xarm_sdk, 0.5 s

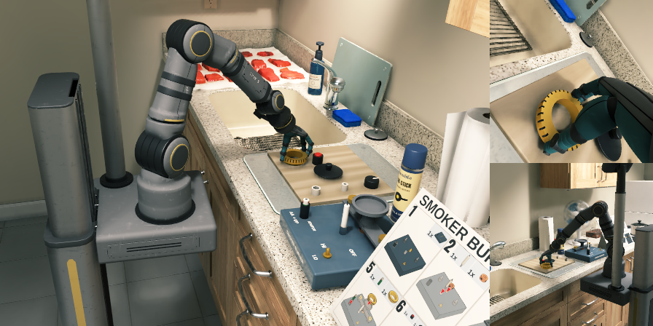R 459 193 948, 0 0 -100, 96 27 0, 70, tips 13 -2 106, 20 80 107, 5 82 105. Base. Camera 7 -1032 1611, 21 86 -47, 97 -22 4
arm.set_servo_cartesian([459.3, 193.4, 948.0, -179.8, 0.2, 105.5])
arm.set_gripper_position(740)
arm.move_thumb(13.0, -2.0, 105.5)
arm.move_index(19.6, 80.0, 106.6)
arm.move_middle(5.0, 81.7, 105.1)
base.move(0.0, 0.0, 0.0)

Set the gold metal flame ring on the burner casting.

arm.set_servo_cartesian([460.0, 193.0, 965.9, -179.9, 0.1, 105.4])
arm.set_gripper_position(582)
arm.move_thumb(14.0, 28.4, 105.2)
arm.move_index(18.6, 67.0, 107.6)
arm.move_middle(5.0, 61.6, 103.2)
